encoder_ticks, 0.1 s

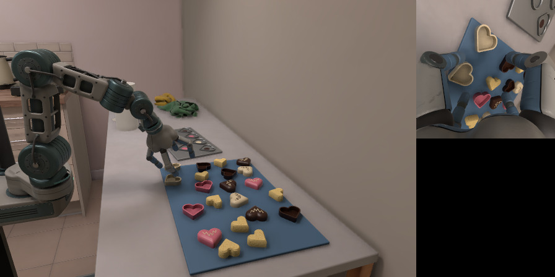R joints 53 -40 -2 123 -23 33 20, 562 -108 89, 44 23 -87, 88 -32 36, 108, tips 0 -63 157, 63 0 158, 0 63 158, -63 0 158. Torso joints 578. Base. Camera 394 -1010 517, 29 89 -35, 95 -30 1
2653,1590,2031,3442,1786,2427,2279,108,0,-63,157,63,0,158,0,63,158,-63,0,158,578,0,0,2048

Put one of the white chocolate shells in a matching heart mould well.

2648,1603,2066,3422,1783,2421,2273,108,0,-64,157,64,0,158,0,64,158,-64,0,158,578,0,0,2048
